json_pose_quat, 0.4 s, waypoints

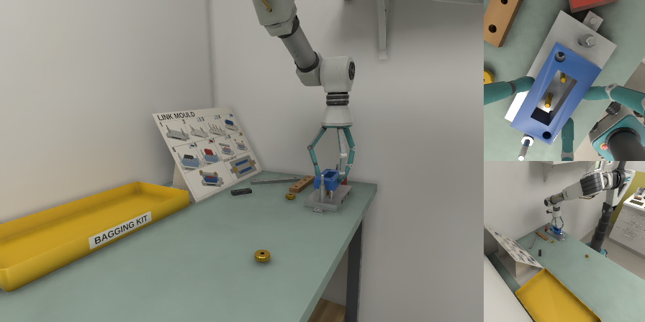R -105 -578 70, 0 0 -100, -27 96 0, 54, tips 0 -45 199, 21 18 198, -22 17 198. Base. Camera 626 -147 309, -64 -73 -22, -75 66 -4
{"arm": {"position": [-0.105, -0.578, 0.070], "rotation": [0.002, -0.138, 0.990, 0.001], "gripper": 0.054, "thumb": [0.000, -0.045, 0.199], "index": [0.021, 0.018, 0.198], "middle": [-0.022, 0.017, 0.198]}, "base": [0.000, 0.000, 0.000]}

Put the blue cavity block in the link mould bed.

{"arm": {"position": [-0.104, -0.578, 0.060], "rotation": [0.002, -0.138, 0.990, 0.000], "gripper": 0.039, "thumb": [0.000, -0.021, 0.195], "index": [0.019, -0.001, 0.195], "middle": [-0.021, 0.002, 0.196]}, "base": [0.000, -0.001, 0.000]}
